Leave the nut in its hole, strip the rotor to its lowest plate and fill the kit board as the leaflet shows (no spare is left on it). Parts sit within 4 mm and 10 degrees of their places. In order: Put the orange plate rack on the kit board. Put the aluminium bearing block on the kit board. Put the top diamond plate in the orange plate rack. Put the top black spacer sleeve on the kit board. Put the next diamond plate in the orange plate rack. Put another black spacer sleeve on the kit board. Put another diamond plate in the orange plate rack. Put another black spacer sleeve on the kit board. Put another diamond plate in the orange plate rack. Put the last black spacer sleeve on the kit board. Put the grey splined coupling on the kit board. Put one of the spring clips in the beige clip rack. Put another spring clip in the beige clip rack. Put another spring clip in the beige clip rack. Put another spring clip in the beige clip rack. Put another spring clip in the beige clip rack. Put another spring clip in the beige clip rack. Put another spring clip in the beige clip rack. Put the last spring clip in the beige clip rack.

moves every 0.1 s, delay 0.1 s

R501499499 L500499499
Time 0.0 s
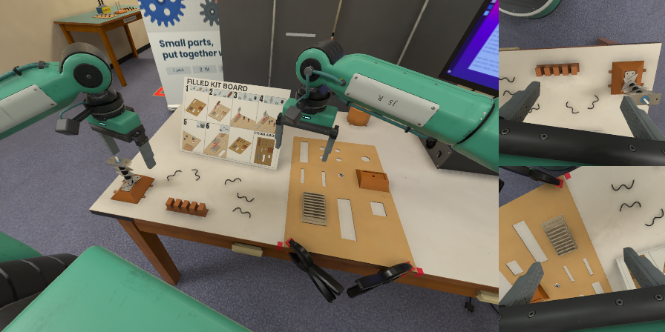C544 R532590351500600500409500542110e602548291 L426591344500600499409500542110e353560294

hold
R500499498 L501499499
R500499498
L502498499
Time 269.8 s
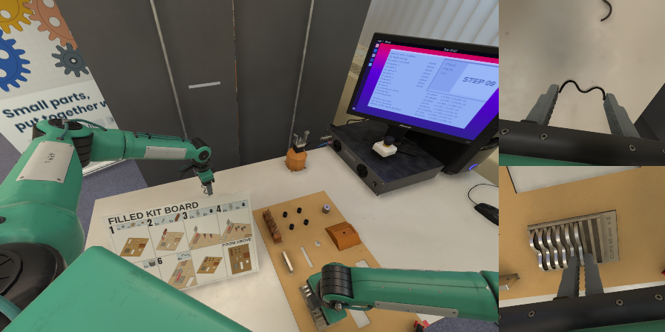C544 R550689288500600503532503405008e629592263 L453674394500600501450499587062e393572338

R501481499e503487503 L510451498498499501500
R500473500501498500500e504482504 L520451496496497502500
R498466503502492499500e502477508 L535453492492494504500
R495461507504485497500e498472514 L548456489490491505500
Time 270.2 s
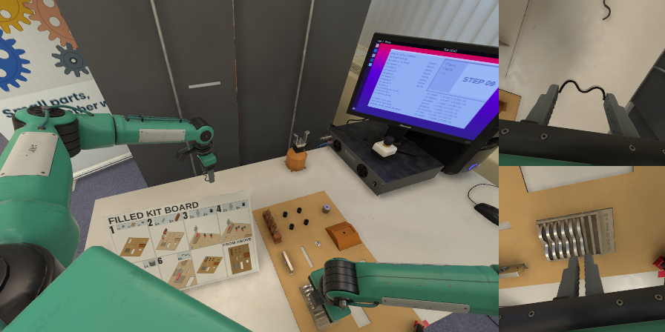C544 R550678289501600505536504407008e631585264 L461654393497600495446503584062e395565340

R491458514507474494500e490466523 L557463484488489507500
R487457519509465491516e482459530 L561471478487488509500
R484457523509459488500e474454534 L560481471486488509500
R482456525509455485500e470451533 L557489466486488509500
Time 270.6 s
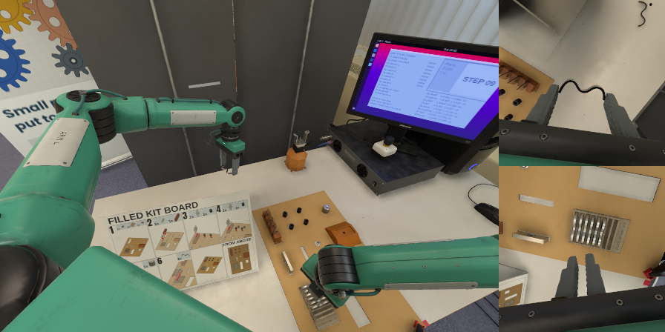C544 R544660297507598518575507434024e623568275 L485642384488596476432510573062e415562349

R481457525509454482500 L553495461487488510500
R482459525508455480500e459446528 L549497457488488511500
R482465526507455478500e456447524 L545498450488489512500
R482473526506456475500e452454521 L541497446488489512500e545510503
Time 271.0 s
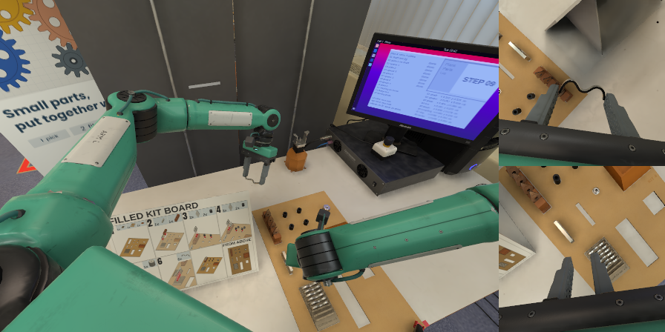C544 R536644308516591537599485495024e607547287 L506641367479588457419509558062e436566352

R481483526504457473500e448463519 L537497442488490512500e538511501
R482489526503459471500e444468516 L532497443489490512500e534511498
R482494525503462470500e448480513 L525501449491492510500e527513497
R483496523502465471500e465502511 L518504458493494508500e520513498
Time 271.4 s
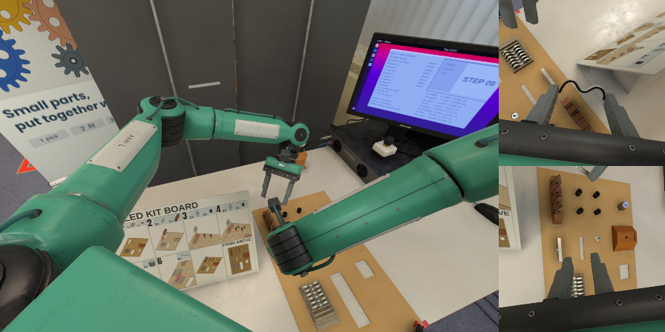C544 R528638320525580554570446546024e584533295 L520640344472575441411502545062e450569352

R485498519501471474500e484518508 L510515472495496505500e515516496
R490499515501478479500e494522506 L506524485497498503500e514517496
R494504509500486487500e497520504 L503524494
R497507504500493493500e500518503 L501517497
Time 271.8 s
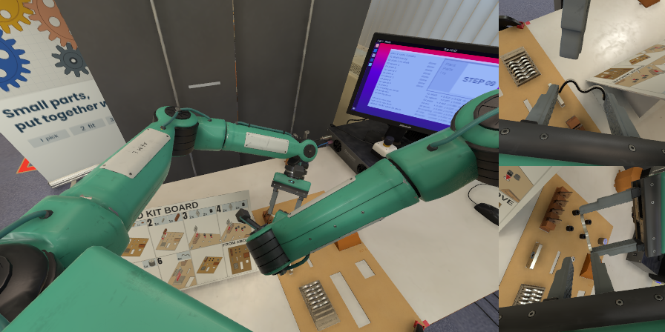C544 R523639327529571564532430564024e578540297 L523648336470570436409499542062e455575351

R498507500e504517502 L500507499
R499505498e505514501
Re505508500 L500499499
R501500499
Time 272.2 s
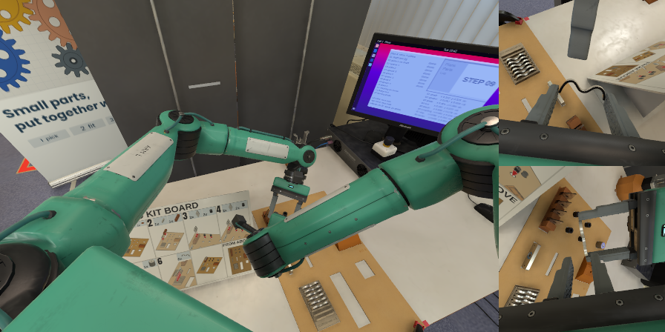C544 R523642327529571564529429564024e579546298 L523651336470571436409500542062e455577351

hold
hold
R501500500
R502501502
R504502505499500499500
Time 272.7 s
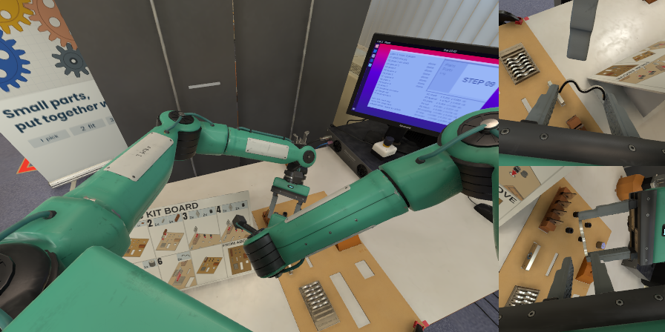C544 R523642328529571564529429564024e580546298 L523651336470571436409500542062e455577351

R505503507
R505504507499500499500
R504505506
R504505505
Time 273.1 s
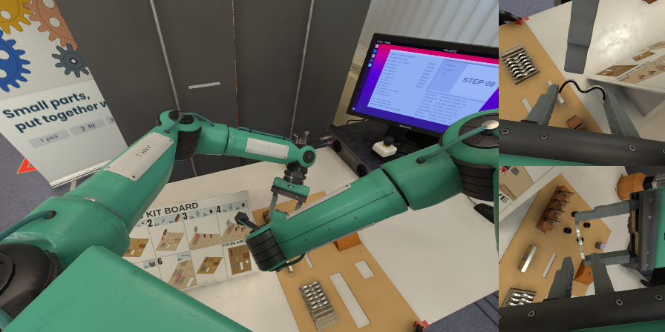C544 R525644331530571563528430565024e580547298 L523651336470571436409500542062e455577351

R503505504
R502504502
R502502501
R501501500
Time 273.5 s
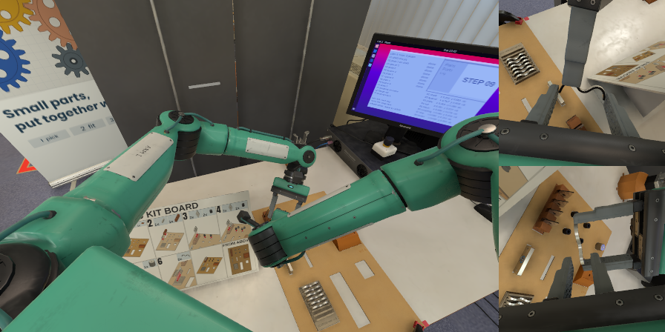C544 R526646333530571563528430565024e581548298 L523651336470571436409500542062e455577351

hold
hold
R500499499500501500476
hold
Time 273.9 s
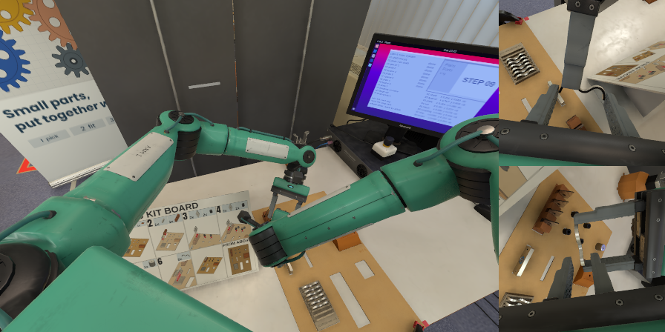C544 R526647333530571563528430565024e581549298 L523651336470571436409500542062e455577351

R501499499500500500500
hold
hold
hold
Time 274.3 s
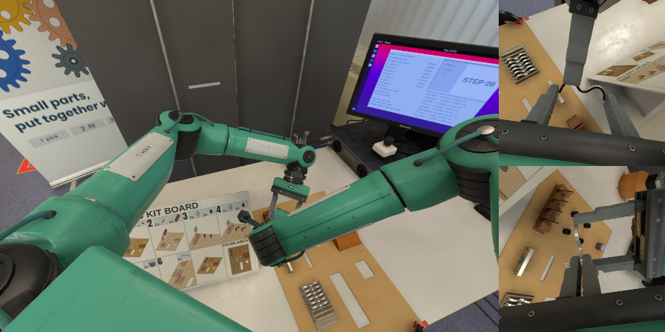C544 R526647333531571563529430565004e581549298 L523651336470571436409500542062e455577351

L500500498500500500521
hold
hold
R500499498
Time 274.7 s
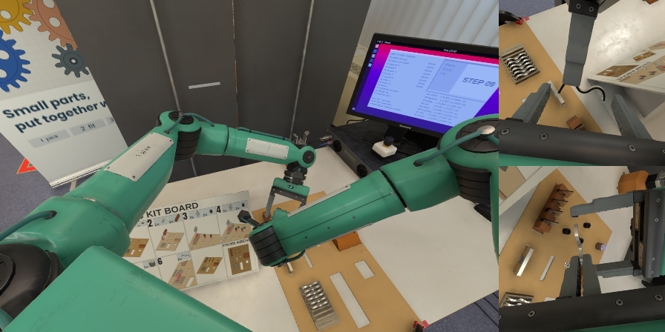C544 R526647333531571563529430565004e581549298 L523651336470571436409500542083e455577351

R499497497 L501496501
R498493494 L503492504
R498489489499499500500 L503490510501501499500
R499487483497498500500 L501489517501502497500
R505489477493496499500 L494494525502505493500
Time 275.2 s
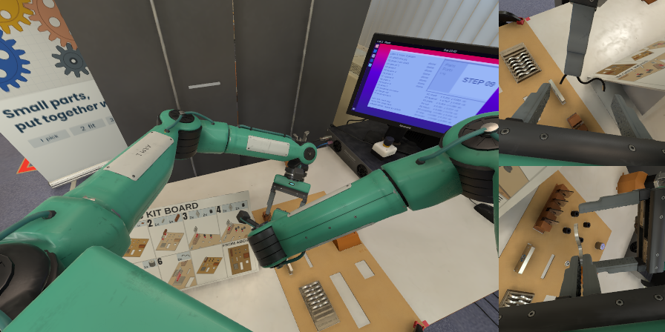C544 R526644330530572562528431567004e582546297 L523648340471572437410500543083e455575351

R515494473487492498500 L483503532503509489500
R525501467481487499500 L472512539504513484500
R535505460475483499500e549477477 L463517546506517480500
R540512453472479501500e551479472 L457520547507520478500e461501501
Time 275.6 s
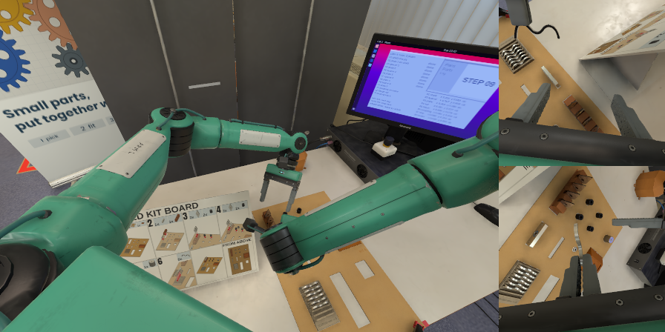C544 R533642318523584550516446583004e595538292 L515651355476579444418515556083e445575352

R542519450471477503500e558493468 L454520543508523479500e459500499
R541527451473477504500e569523463 L452520539509524480500e458501496
R538536455476478506500e572551457 L451521534509525482500e457503493
R533542462480481506500e561564456 L448520530510525484500e457502492
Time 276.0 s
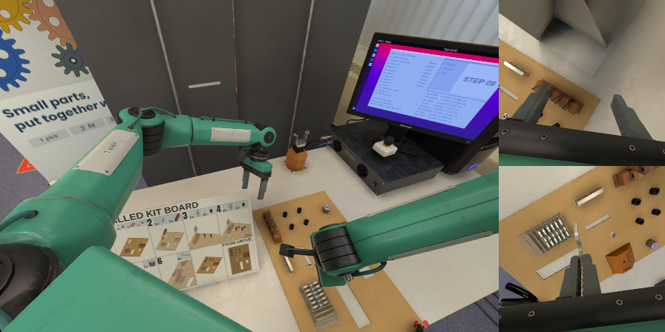C544 R550651299509598518487483598004e622545276 L495659373486590459448529581083e426575350

R525544472486485505500e542562463 L447519525510526485500e456503489
R514545481491491503500e520550478 L444519519510527487500e456502487
R506544490496495502500e507546487 L441520514510528488500e454500483
R501539497e501540492 L440519509510529490500
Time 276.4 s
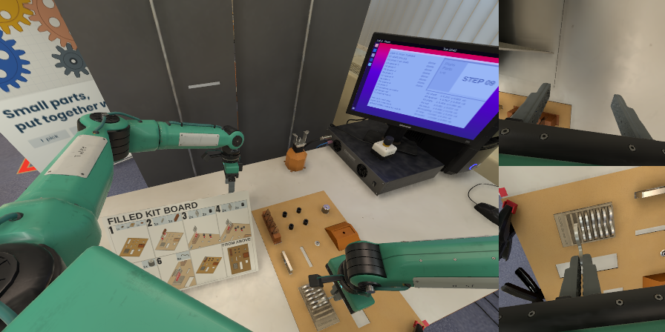C544 R559670289500600500469500595004e633568266 L472668383494597476489523597083e405575344

R501533499e498532495 L439519504510529492500
R501525499 L440519498510529494500
R501516499 L439518494510529495500
R500508500 L445517490509526497500
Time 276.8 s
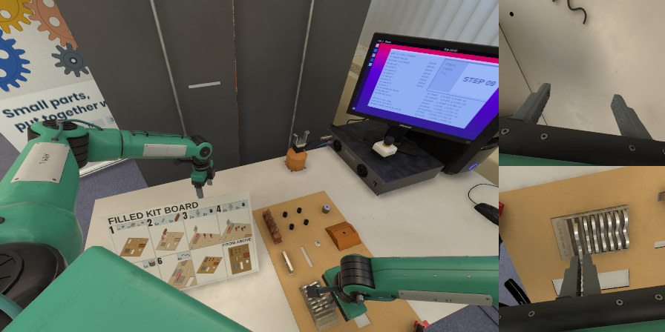C544 R559683288500600500468500595004e633578264 L447677384498600491533509594083e386574333

L455516490507520498500
R500500499 L469518491505514499500
L483519494503508500500
L493517497501504500500
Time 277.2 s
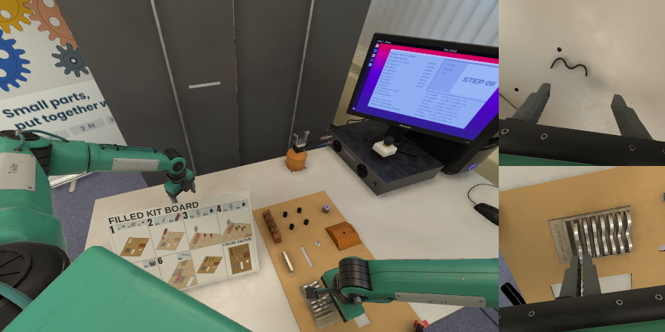C544 R560685289500600500468500595004e633578264 L430685381501600500557499582083e378575326

L498512499
L500506499
hold
L501499499
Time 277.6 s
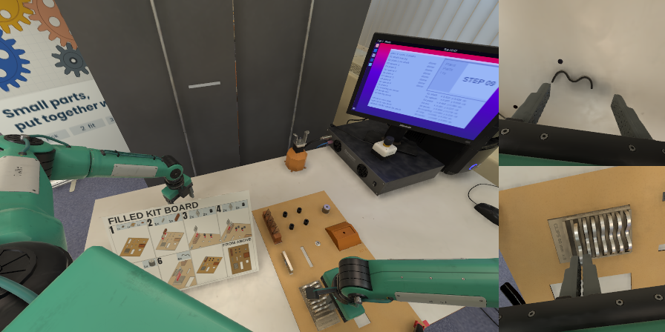C544 R559685289500600500468500595004e633578264 L429690381501600500558499581083e378576327

hold
hold
R500501499 L499500497
R500503499499500499500 L497503495
R500504498 L495506493
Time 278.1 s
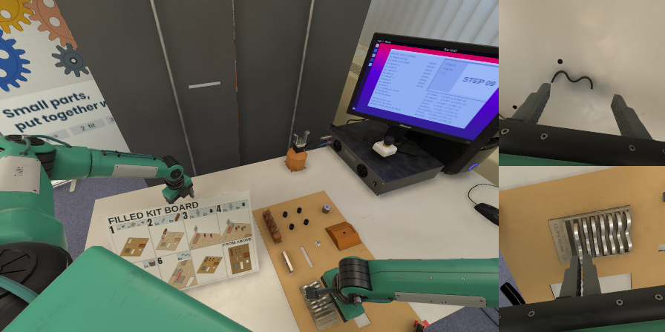C544 R559685289500600500468500595004e632579265 L428690381501600500558499581083e378577326

R500504498499500499500 L494508493
R500503499 L495509494e503502502
R501503499 L498509496
R501504499 L500507498501501500500
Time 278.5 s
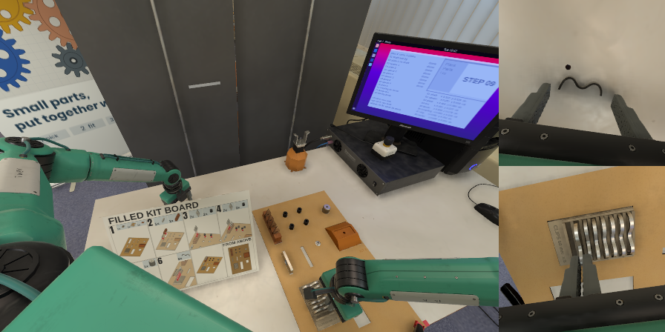C544 R559687289501600499468502595004e631580266 L426694378501600500558499581083e379577326

R501505498 L500504499
R500503498 L500501499
R500502499
hold
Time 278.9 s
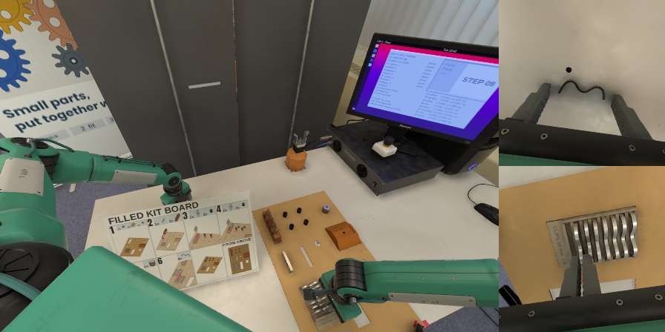C544 R559689289501600499468502595004e631581266 L426696378501600501559499581083e379578327

hold
hold
L500500499500500500476
hold
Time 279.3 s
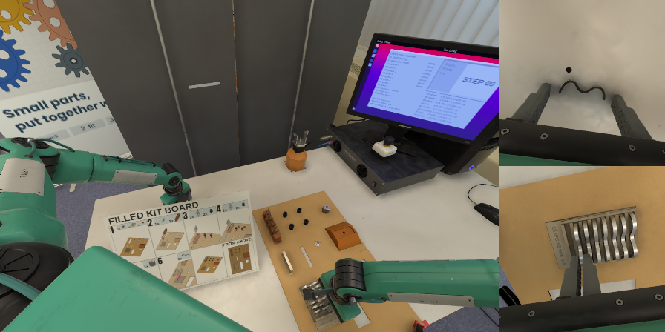C544 R559689289501600499468502595004e631581266 L426696378500600500559500581071e379578327

hold
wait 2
L501499501501500499495
hold
L501500500
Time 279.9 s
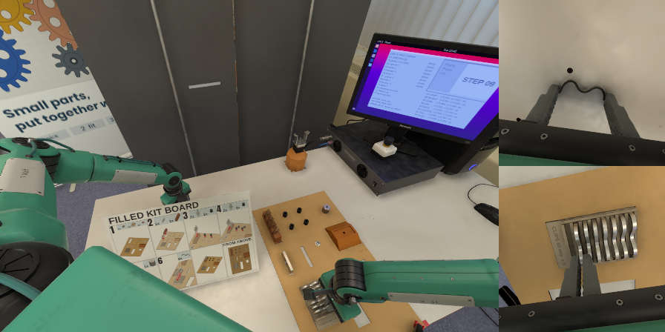C544 R559689289501600499468502595004e631581266 L426696378500600500559500581062e379578327

hold
L501497500
L501493500
L501485499501500500500
L500476498
L500467498
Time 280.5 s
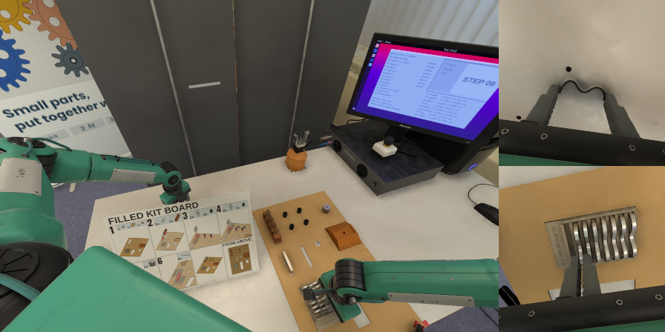C544 R559689288501600499468502595004e631581265 L426692378501600501559499581062e377576325

L500460498
L501455499
L501454499
L504454500499498500500
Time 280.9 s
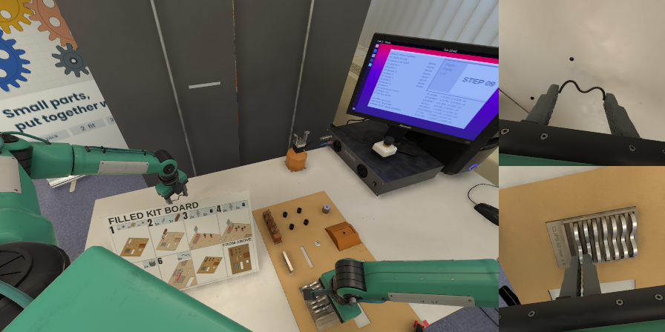C544 R559689289501600499468502595004e631581265 L426676378501600501559499581062e370569320

L510454503498496501500e498487500
L521454508496492502500e509490511
L534454514495488503500e521492523
L546459516493483504500
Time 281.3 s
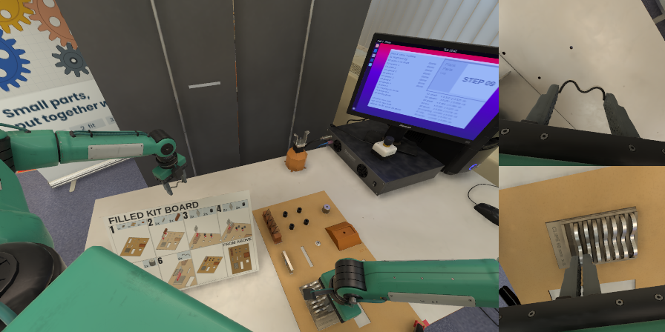C544 R560689289501600499468502595004e631581266 L432656381499600498552502586062e373565324

L557464517491478506500
L562472514491476507500
L562481510491475509500
L559489503492475509500
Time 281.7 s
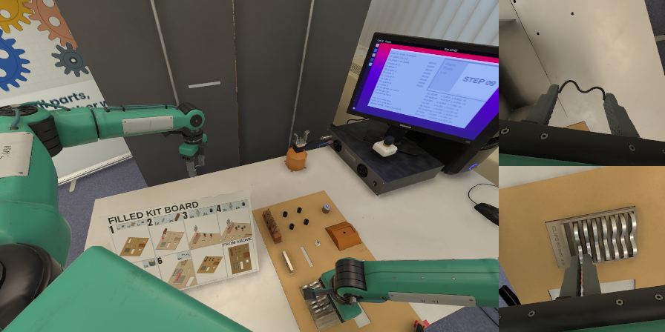C544 R559688289501600499468502595004e631581265 L456643388493598484522517596062e394564340

L557495497493475510500e562503529
R500499498500500500510 L554498491493475511500e559503523
R500499499500500500505 L553498485493476512500e557505518
R500497499 L550498479494476513500e552507513
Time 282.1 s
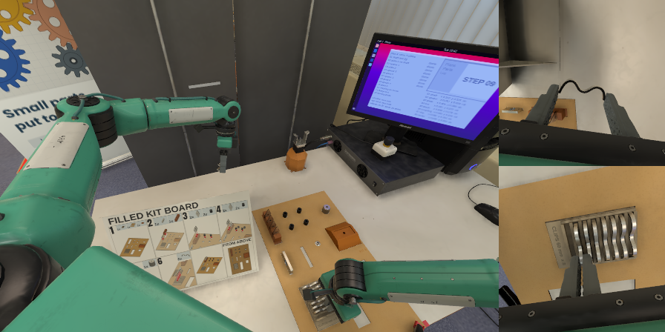C544 R559689288501600498468502595014e631581265 L479641387486594469482528594062e417565349

R500493499 L548497473494476514500e548506509
R500486498 L545498467494477515500e547507507
R499477499500501500500 L543498461494478516500e543507504
R496468504502503499500 L541497455495478517500e538507502
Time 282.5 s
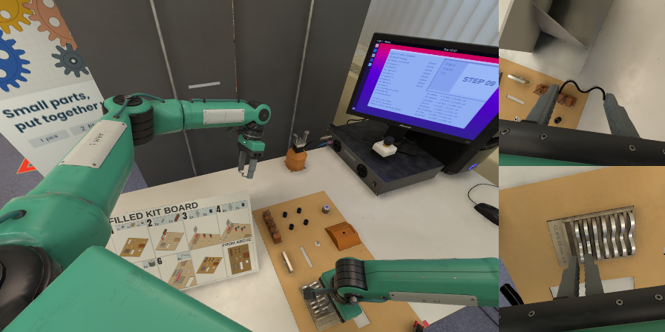C544 R559685288501600499468502595008e632577265 L499641375479587456446528580062e435568352

R490462510506506498500 L538498449496478517500e533508501
R481459520512511496500 L534498445496479518500e528507499
R471457530518516494500 L531497442496481518500e526507498
R463456539523521494516 L526500446497484516500e525508498
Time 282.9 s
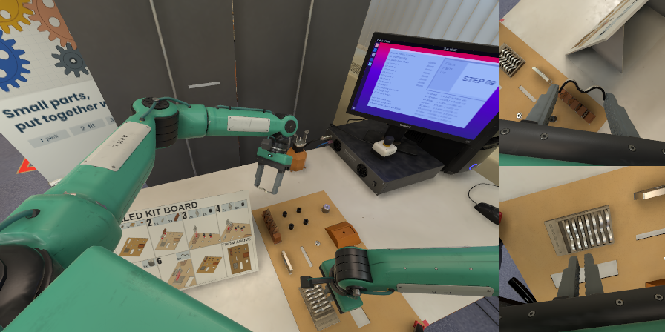C544 R553669295506599511480491598008e628571271 L514640354473578444419513557062e447570353

R458455544527524495500 L519504455497487512500
R456455547530524498500 L512511468498491508500
R456456546531523500500 L506521482499495505500
R461462541528520501500 L503525491
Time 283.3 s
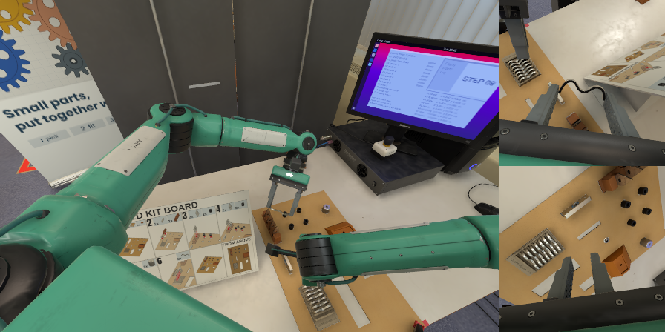C544 R536650314520588544511454588024e609573285 L522643337470571437410501543062e453575351

R468470533523515502500e457498523 L501520497
R478483522517510502500e466489518 L500511499
R488495512511506501500e477489512
R495503505e489497505
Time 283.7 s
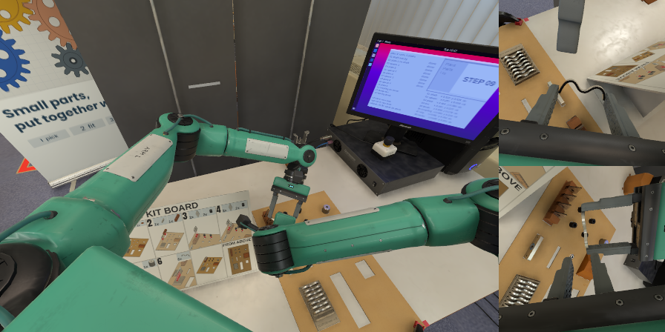C544 R524640326529572563528431566024e595570293 L523651336470571436409500542062e455578350

R499505501502500500500e497501501
R500505499
hold
L500499499500499500500
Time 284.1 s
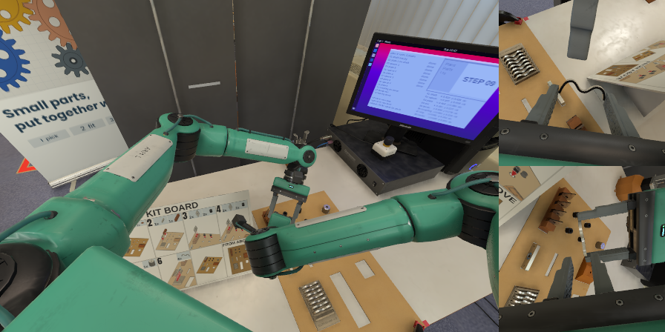C544 R523642327529570565529429564024e593571294 L523651336470571436409500542062e454578350

hold
hold
R502500500500501500500
R503501502
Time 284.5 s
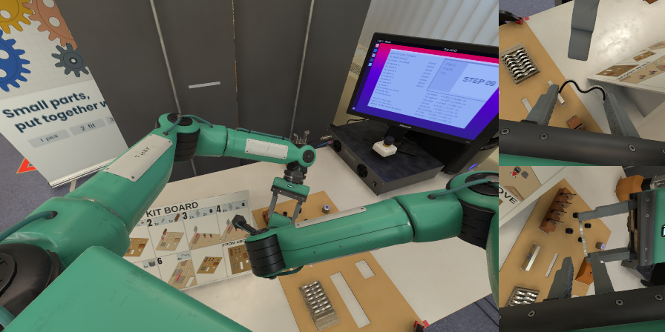C544 R523642327529570565529429564024e593571294 L523651336471571436409500542062e454578350

R504502505500501499500
R505504506
R505504506500501499500
R504504505
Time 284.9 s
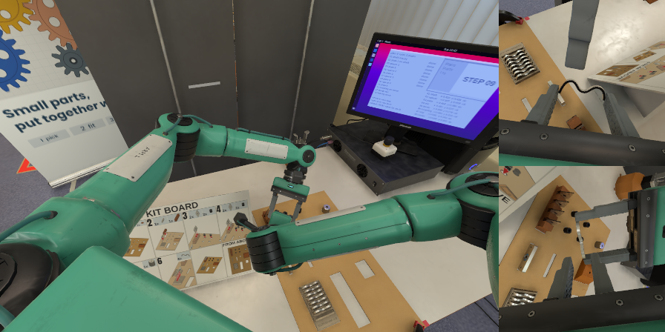C544 R525643330531570564529429564024e594571293 L523651336471571436409500542062e454578350

R503505505
R503506504
R503504503
R502502501
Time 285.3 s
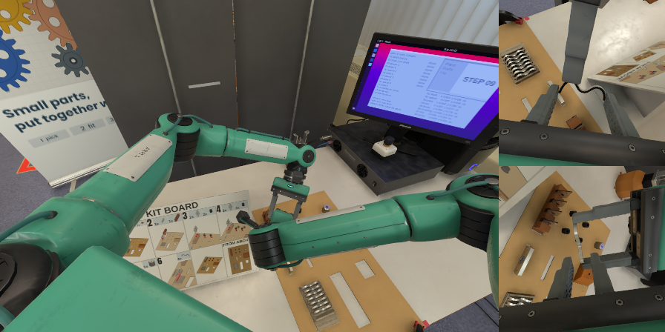C544 R526646332532570564529429564024e594572293 L523651336471571436409500542062e454578350

hold
R500500499
R500499499500500500476
R500499499
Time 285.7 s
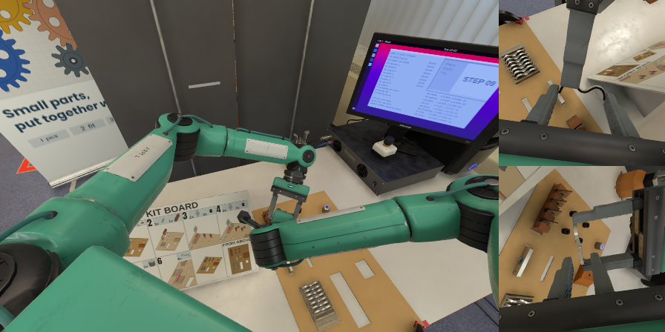C544 R526646333532570564529429564024e594572293 L523651336471571436409500542062e454578350

hold
hold
hold
hold
L500499498500500500521
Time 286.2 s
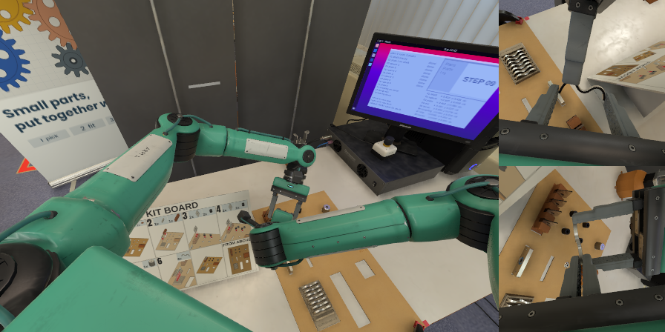C544 R526646333532570564529429564004e594572293 L523651336470571436409500542062e454578350

hold
hold
L500499499
R499497497 L500497500
R498494494 L501492500
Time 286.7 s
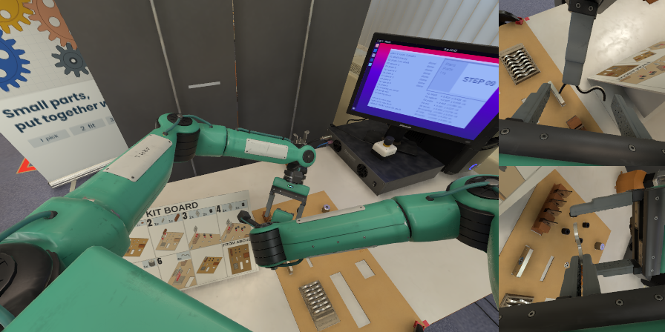C544 R526646333532570564529429564004e594572293 L523651336470571436409500542083e454578350

R498490488500499500500 L502484501
R499487482498498499500 L502474503
R505489477493496499500 L503465506e503481503
R515494473487492498500 L505459509e505477503
